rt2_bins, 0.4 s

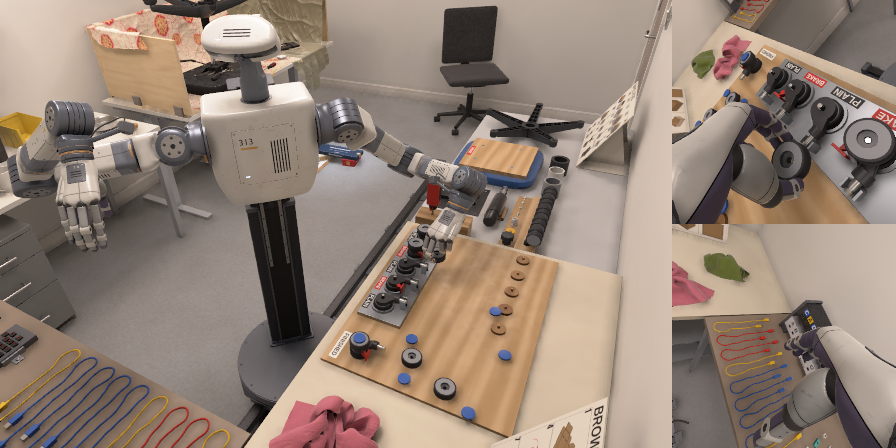R 380 -364 416, 0 0 -100, 100 0 0, 96, tips 15 -12 123, 21 106 124, 4 106 125, -13 107 122, -28 104 102. L 300 425 89, 0 1 -100, -50 87 0, 42, tips 15 -17 124, 24 -75 126, 6 -74 126, -10 -42 56, -22 -42 51. Base. Camera 1268 -71 959, -80 17 -58, 25 97 -5

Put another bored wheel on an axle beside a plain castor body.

0 128 128 128 128 128 128 0 128 128 128 128 128 128 128 128 128 128 128 128 128 128 128 111 79 128 129 129 118 183 128 132 129 128 127 129 128 127 128 128 128 128 128 128 128 128 128 128
